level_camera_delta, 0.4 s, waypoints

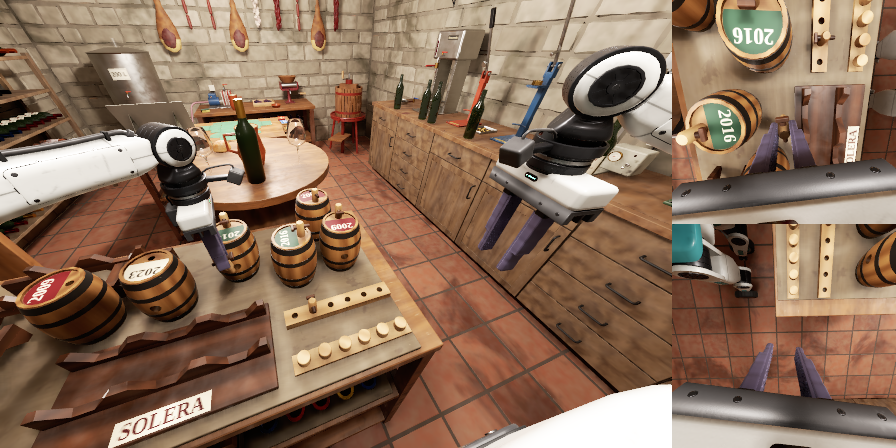R 286 290 278, 0 100 0, -16 0 99, 38. L -257 381 344, 2 100 -1, 44 -1 -90, 19. Base. Head -19 39. Camera 560, 0 63 78, 100 0 0

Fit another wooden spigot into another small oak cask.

R500501501500499500500 L418451507511593508481 B500500500
